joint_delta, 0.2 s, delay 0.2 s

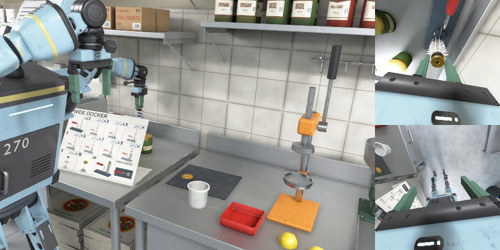R joints 136 13 -79 72 -63 115 -112, 428 -52 491, 0 0 -100, 0 -100 0, 110. L joints 66 121 -88 54 -56 77 -68, -17 849 206, -1 1 -100, -6 100 1, 38. Torso joints 491. Base. Camera 1030 -730 684, -40 87 -29, 90 43 5

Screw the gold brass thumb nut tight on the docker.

L443499485495569477962500
